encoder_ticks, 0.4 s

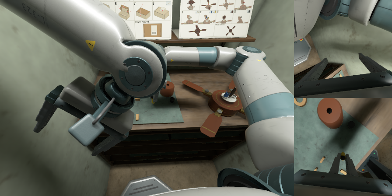R joints 90 35 -88 113 -89 92 150, 545 -138 95, 0 0 -100, -95 -31 0, 20. L joints 130 4 -96 135 -40 102 -79, 276 147 290, 2 71 -70, 30 67 68, 128. Torso joints 710. Base. Camera 134 -17 556, 67 -13 -73, -19 -98 0
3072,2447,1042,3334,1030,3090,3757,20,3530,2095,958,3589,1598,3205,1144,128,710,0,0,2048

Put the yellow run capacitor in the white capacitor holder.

3088,2531,1059,3356,1054,3109,3728,0,3530,2095,957,3589,1598,3205,1144,128,711,0,0,2048
